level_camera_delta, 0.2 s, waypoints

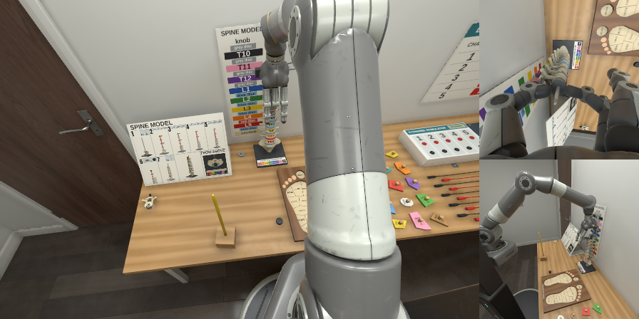R 83 527 718, -2 99 13, 7 13 -99, 23, tips 0 -25 158, 30 96 176, 0 21 160, -30 94 176. Base. Camera 858, -6 77 63, 100 8 0

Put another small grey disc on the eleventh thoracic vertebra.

R500500501500500500508t500494500i500500500m500503499 B500500500
